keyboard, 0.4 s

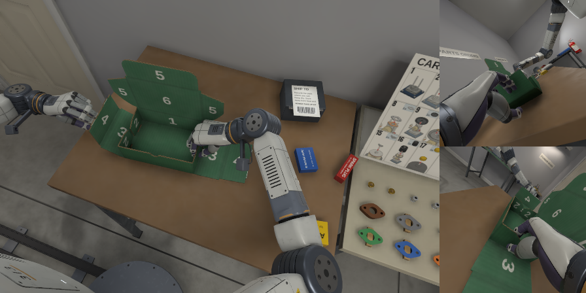R -48 685 364, -27 96 1, -94 -26 23, 0, tips 16 43 124, 24 55 126, 10 55 125, -10 43 56, -22 42 50. L -355 659 442, 79 58 -19, -56 82 14, 43, tips 15 -18 124, 24 -76 125, 6 -76 126, -10 -41 66, -21 -39 59. Camera 1513, 1 87 49, 100 -1 0

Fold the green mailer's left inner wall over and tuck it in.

R> middle 0 -1 -1 L> d17 s4 x1
